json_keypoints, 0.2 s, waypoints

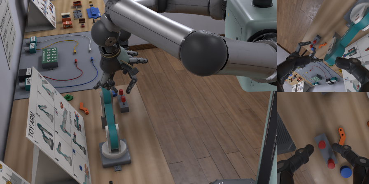R 541 -103 100, 5 28 -96, 99 -15 1, 32, tips 0 -26 145, 23 103 129, 0 24 146, -23 103 129. L 529 126 282, -8 -46 -89, 71 60 -37, 41, tips 0 30 129, 23 -102 129, 0 -28 130, -23 -102 129. Base. Camera 442 1162 876, 2 -85 -53, -100 0 -4
{"right": {"points": [534.9, -137.3, 214.4, 515.2, -99.1, 99.4, 566.8, -107.2, 99.7], "thumb": [0.0, -25.9, 144.6], "index": [23.0, 102.7, 129.1], "middle": [0.0, 24.0, 146.5], "ring": [-23.0, 102.7, 129.1]}, "left": {"points": [538.6, 181.0, 388.2, 550.5, 144.5, 270.5, 507.4, 108.1, 293.1], "thumb": [0.0, 30.3, 128.9], "index": [23.0, -102.1, 129.4], "middle": [0.0, -28.2, 130.3], "ring": [-23.0, -102.5, 129.2]}, "base": [0.0, 0.0, 0.000]}

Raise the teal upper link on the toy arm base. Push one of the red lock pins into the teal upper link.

{"right": {"points": [534.9, -137.1, 214.3, 515.1, -98.9, 99.3, 566.6, -107.0, 99.6], "thumb": [0.0, -25.4, 144.3], "index": [23.0, 102.4, 129.4], "middle": [0.0, 24.1, 146.4], "ring": [-23.0, 102.4, 129.4]}, "left": {"points": [554.3, 145.3, 382.2, 575.9, 116.3, 263.7, 523.9, 86.8, 277.4], "thumb": [0.0, 30.6, 129.0], "index": [23.0, -102.9, 129.7], "middle": [0.0, -29.2, 130.3], "ring": [-23.0, -103.1, 128.7]}}
